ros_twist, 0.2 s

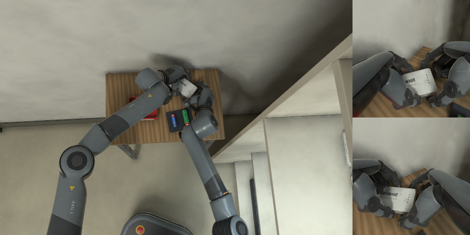R 771 93 18, 19 62 -76, 92 -38 -8, 46, tips 17 4 124, 27 89 125, 6 44 74, -13 41 67. L 784 134 23, -8 -36 -93, -99 12 4, 33, tips 17 -13 124, 26 -79 125, 6 -45 64, -14 -43 56. Base. Camera 383 32 1176, 23 7 -97, 35 -94 2

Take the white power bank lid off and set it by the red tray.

right_twist: {linear: {x: 0.006, y: 0.007, z: -0.028}, angular: {x: 0.00, y: 0.00, z: 0.00}}
right_gripper: {position: 0.046}
right_thumb: {thumb_x: 0.000, thumb_y: 0.000, thumb_z: 0.000}
right_index: {index_x: 0.000, index_y: 0.000, index_z: 0.000}
right_middle: {middle_x: 0.000, middle_y: 0.000, middle_z: 0.000}
right_ring: {ring_x: 0.000, ring_y: 0.000, ring_z: 0.000}
left_twist: {linear: {x: 0.000, y: 0.000, z: 0.000}, angular: {x: 0.00, y: 0.00, z: 0.00}}
left_gripper: {position: 0.018}
left_thumb: {thumb_x: 0.000, thumb_y: 0.000, thumb_z: 0.000}
left_index: {index_x: 0.000, index_y: 0.000, index_z: 0.000}
left_middle: {middle_x: 0.000, middle_y: 0.000, middle_z: 0.000}
left_ring: {ring_x: 0.000, ring_y: 0.000, ring_z: 0.000}
cmd_vel: {linear: {x: 0.000, y: 0.000}, angular: {z: 0.00}}
